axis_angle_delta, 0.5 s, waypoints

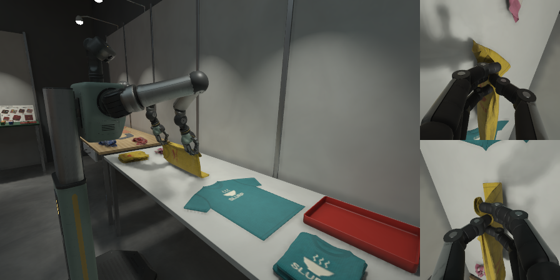R 523 -182 181, 42 0 -91, -91 1 -42, 0, tips 0 -6 143, 23 -7 141, 0 11 148, -23 -4 144. L 527 186 178, 42 -1 -91, 91 -1 42, 0, tips 0 7 144, 23 7 141, 0 -11 148, -23 0 145. Base. Camera -231 -1149 533, 66 72 -22, 74 -67 1

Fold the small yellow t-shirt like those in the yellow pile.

right position: -0.6 0.0 -0.3; rotation: 0.18 -0.44 -0.88 0.1; thumb: 0.0 1.6 -1.0; index: 0.0 0.0 -0.1; middle: 0.0 -1.7 -0.7; ring: 0.0 -0.6 -0.3
left position: -0.6 0.1 -0.3; gripper: 0.0; thumb: 0.0 -1.9 -1.1; index: 0.0 -0.1 0.0; middle: 0.0 1.7 -0.7; ring: 0.0 0.8 -0.4
base: 0.0 0.0 0.0
